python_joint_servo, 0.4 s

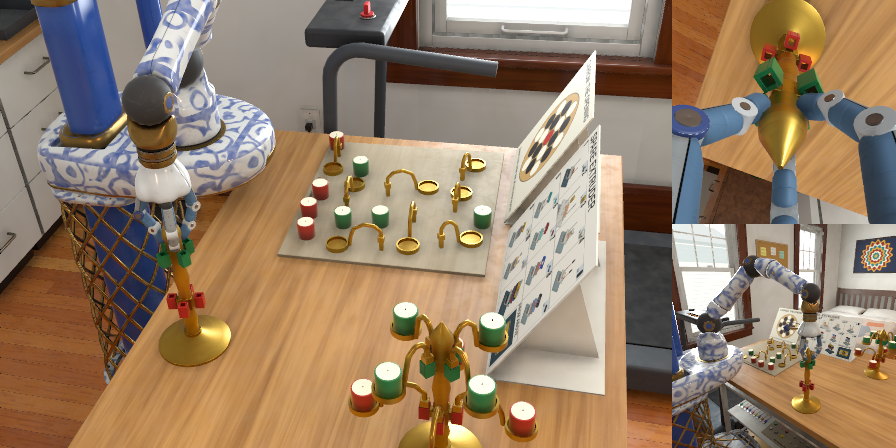R joints 31 37 -54 93 31 65 -91, 233 -452 237, -2 -2 -100, 100 -1 -2, 21, tips 0 -19 146, 16 9 146, -15 9 147. Torso joints 575. Base. Camera 833 -1457 1050, -24 78 -58, 96 25 -6
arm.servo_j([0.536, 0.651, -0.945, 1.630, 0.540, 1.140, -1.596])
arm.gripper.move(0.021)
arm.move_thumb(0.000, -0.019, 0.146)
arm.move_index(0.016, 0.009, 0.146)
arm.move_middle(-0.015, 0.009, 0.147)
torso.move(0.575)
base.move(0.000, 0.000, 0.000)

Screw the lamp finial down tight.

arm.servo_j([0.442, 0.751, -1.131, 1.630, 0.690, 1.211, -0.831])
arm.gripper.move(0.006)
arm.move_thumb(0.000, -0.006, 0.141)
arm.move_index(0.001, 0.000, 0.138)
arm.move_middle(0.000, 0.000, 0.138)
